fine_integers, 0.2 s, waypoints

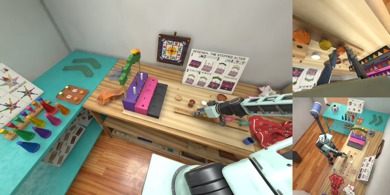R 484 -58 75, 34 36 -87, -74 67 0, 34. Base. Camera -8 158 751, 59 19 -79, 30 -95 0
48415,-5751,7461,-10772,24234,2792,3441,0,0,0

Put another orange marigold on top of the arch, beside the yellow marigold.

48410,-5743,8009,-10775,24232,2796,3199,-1,-15,1
